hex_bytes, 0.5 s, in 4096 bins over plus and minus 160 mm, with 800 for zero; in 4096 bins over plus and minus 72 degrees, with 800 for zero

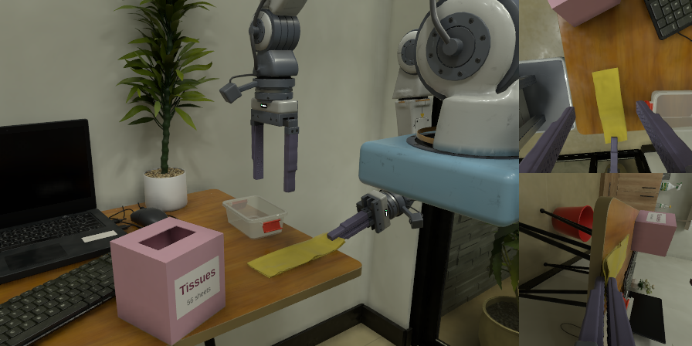R 155 371 817, -83 32 -45, -25 -95 -20, 3. L 23 212 714, 0 100 0, -57 0 82, 80. Camera 1134, 0 27 96, 100 0 0

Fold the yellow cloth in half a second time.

7FFAAB8A3B148287AFFFFCC18096738017FD8000A2
